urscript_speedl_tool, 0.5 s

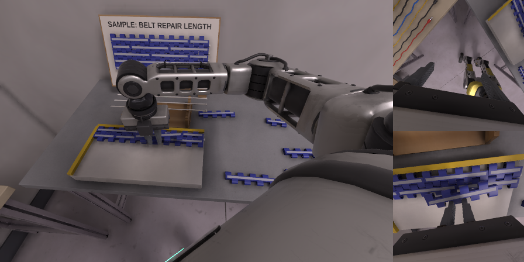R -128 401 290, 1 100 -1, 100 -1 5, 17. L -376 112 -38, 0 100 0, 85 0 53, 110. Base. Head -32 51. Camera 483, 0 78 63, 100 0 0

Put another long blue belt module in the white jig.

speedl(in_tool([-0.016, -0.225, 0.001, 0.01, 0.00, 0.17]), a=5) # right
rq_move(254) # right
speedl(in_tool([0.000, 0.000, 0.000, 0.00, 0.00, 0.00]), a=5) # left
rq_move(0) # left
set_base([0.000, 0.000, 0.000])
set_head([0.00, 0.00])
